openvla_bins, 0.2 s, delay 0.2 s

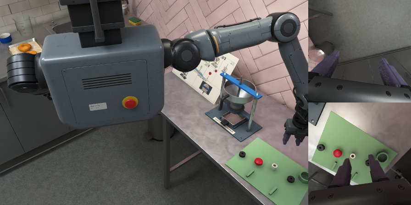R 596 168 1265, 4 69 72, 99 8 -14, 43. L -436 -164 1618, 3 75 66, -99 13 -10, 94. Base. Camera 1159, -3 -75 -66

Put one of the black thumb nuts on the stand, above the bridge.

132 166 129 122 142 143 116 128 128 128 128 128 128 255 128 128 128
